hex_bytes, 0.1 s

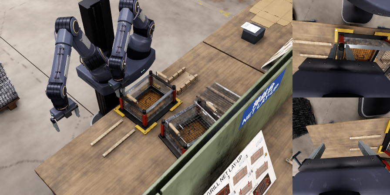R -429 1211 932, 0 100 0, 70 0 72, 110. L -189 1276 1173, -1 100 0, 70 0 71, 28. Base. Camera 1430, -3 75 66, 100 4 0

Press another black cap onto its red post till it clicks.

8008008008008008000008058087FC800800800B3D800800800
